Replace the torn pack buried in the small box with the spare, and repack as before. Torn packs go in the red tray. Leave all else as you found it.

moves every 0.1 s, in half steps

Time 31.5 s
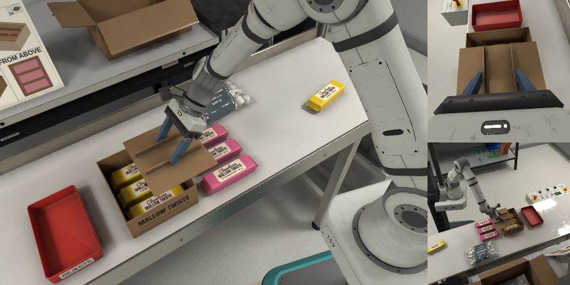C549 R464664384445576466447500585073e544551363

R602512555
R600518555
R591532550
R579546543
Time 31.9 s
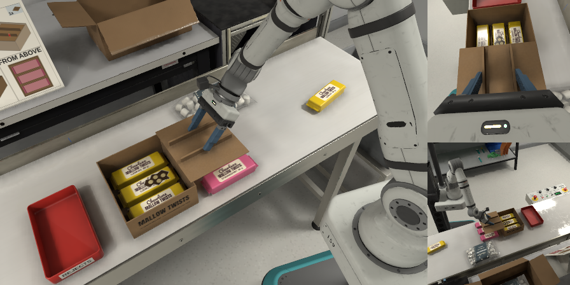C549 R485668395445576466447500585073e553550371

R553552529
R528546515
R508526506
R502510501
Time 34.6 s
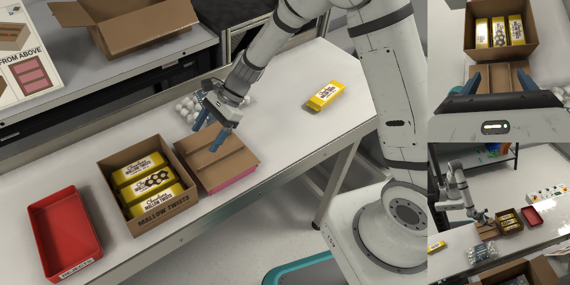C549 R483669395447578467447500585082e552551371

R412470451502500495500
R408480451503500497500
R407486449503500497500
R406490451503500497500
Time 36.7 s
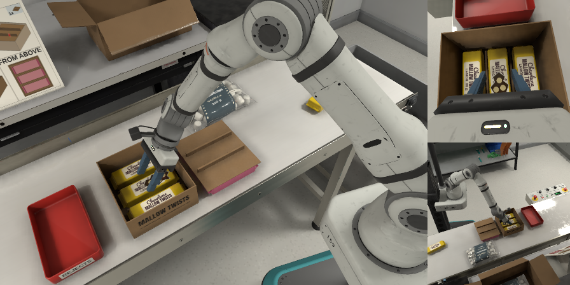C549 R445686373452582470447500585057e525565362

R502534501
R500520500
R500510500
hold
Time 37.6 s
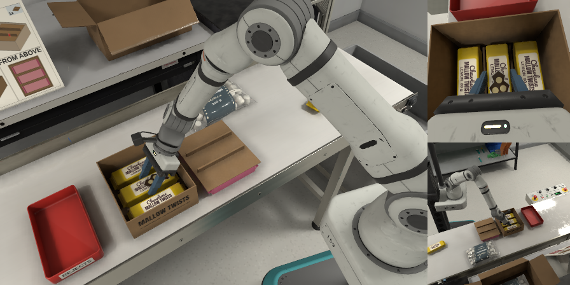C549 R445690373451582470447500585051e522568363

hold
hold
R500500500500500500496
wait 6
R500474500
R500446500
R500412500
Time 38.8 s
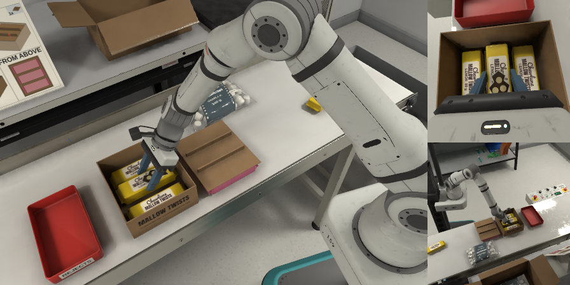C549 R445683373451582470448500585051e524565362

R496394498502500501500
R477390498502506505500
R454402494504514511500
R429432492505524513500
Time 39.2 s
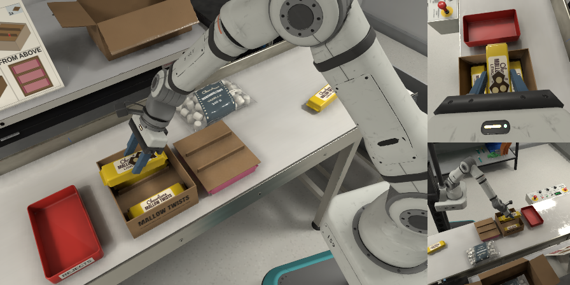C549 R439662373446580475453496588051e532555355

R410458490508530517500
R405474492507534519500
R410478494507538519500
R420480497505540518500
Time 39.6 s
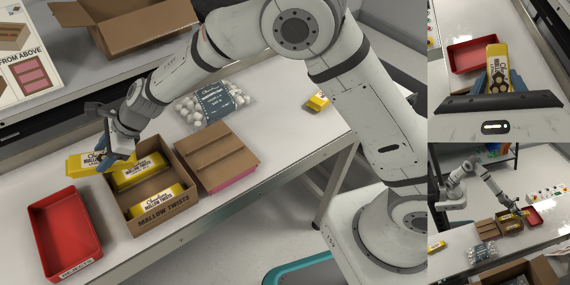C549 R420656371432573494478488597051e529556349

R427482497506540516500
R433484498505540513500
R438486496503540512500
R447488496500540509500
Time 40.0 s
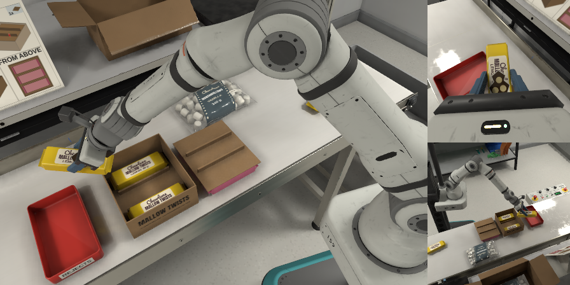C549 R408654370427568512503485599051e523559343

R452490494499540508500
R459494493498542505500
R466496489497542503500
R472502485495540502500
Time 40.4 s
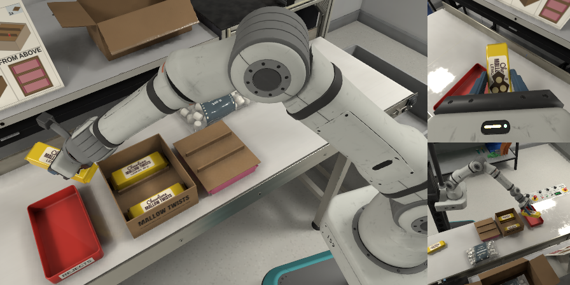C549 R400653368431565532532488594051e517563337

R478506481495540502500
R483510475492540499500
R486514467490540498500
R491518463489538495500
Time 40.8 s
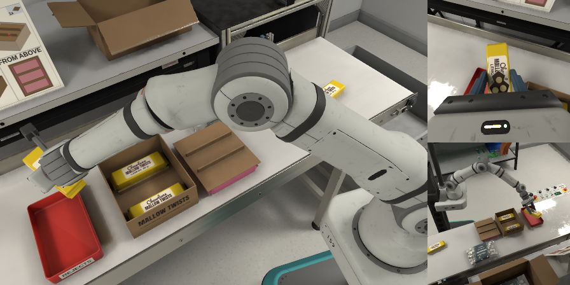C549 R395655362445569547560494580051e510570330

R494524455487538494500
R496532446484536493500
R497542439482536492500
R496558437482532492500
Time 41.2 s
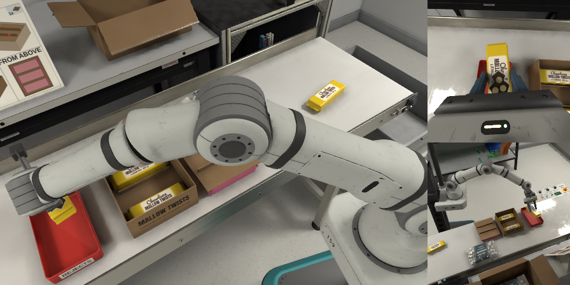C549 R395661353460576551576498564051e504580324

R496572437484528493500
R498568457487518494500
R499552478
R500526496497502501500
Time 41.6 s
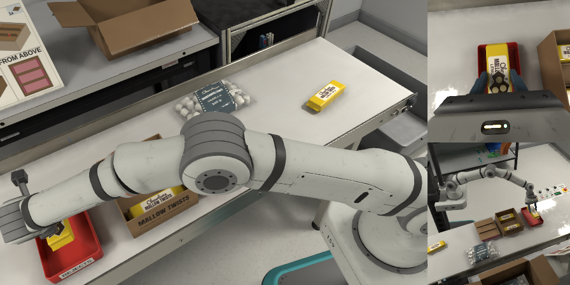C549 R394675343470582549585499553051e498591319

hold
R500500500
hold
hold
R500498500
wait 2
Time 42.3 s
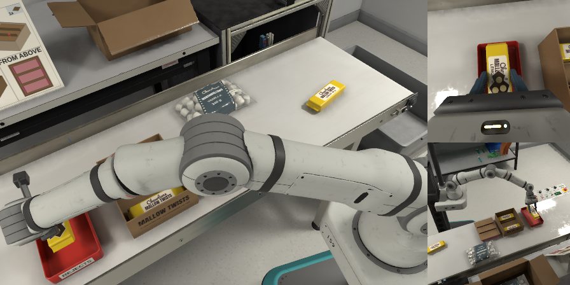C549 R394676343470582549585500553051e497592319

R500516500
R500534500
R502550501
R503550499
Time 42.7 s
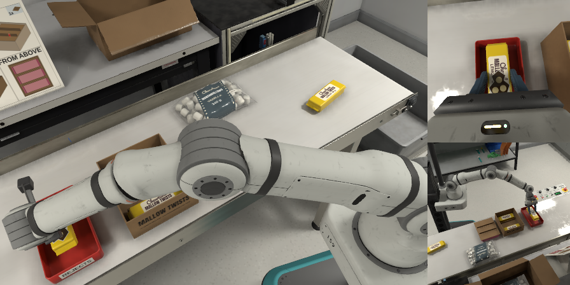C549 R394682343470582549585500553051e496595319

R503542499
R500532500
R500518500
R500510500500500500517
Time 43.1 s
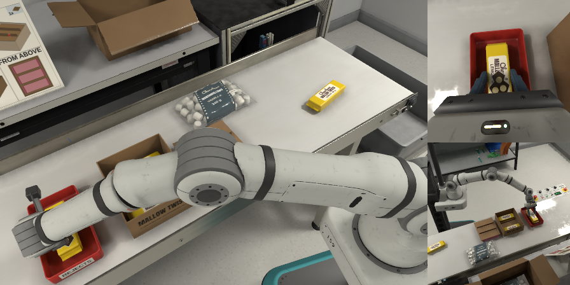C549 R394689343470582549585500553051e495599319

hold
hold
hold
hold
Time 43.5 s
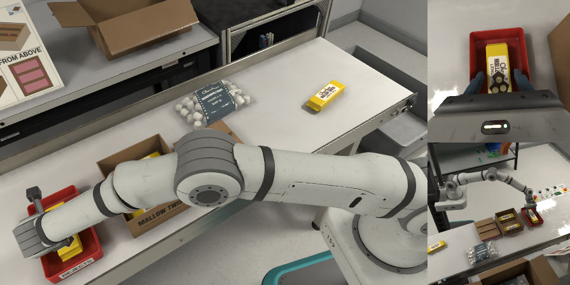C549 R394690343470582549585500553068e495600319

hold
R500474500
R503446503
R519420517503494497500
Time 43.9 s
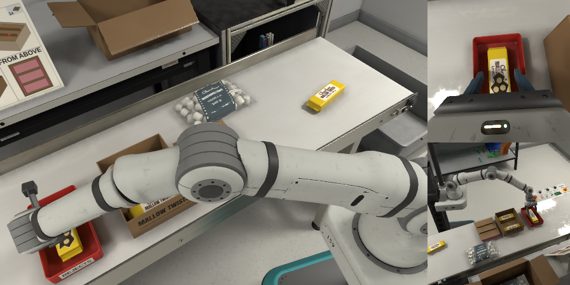C549 R394683344469582549585500553068e496596319

R537414534506488492507
R556422556509482491500
R571442572511478490500
R580464580514472489500
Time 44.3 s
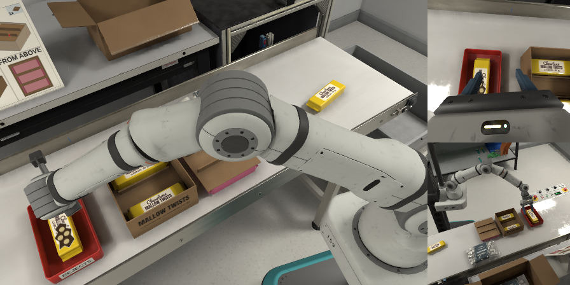C549 R406669356468580550576490564075e505578324

R584478582514470489500
R586490581509468489500
R588496577507466490500
R591500575504466491500
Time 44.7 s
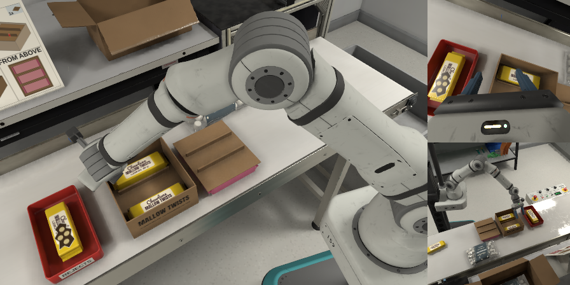C549 R421667370462579548560481578075e516563333

R593502571504466491500
R594504569501468492500
R595506565499468493500
R597508562496470494500
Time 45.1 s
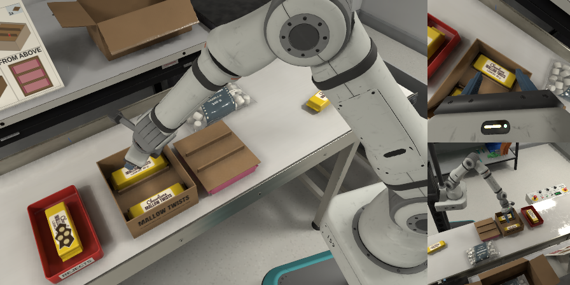C549 R443668386455581538536477590075e529554343

R600508561496470494500
R601508559495472496500
R601508557493474497500
R602506555492476499500
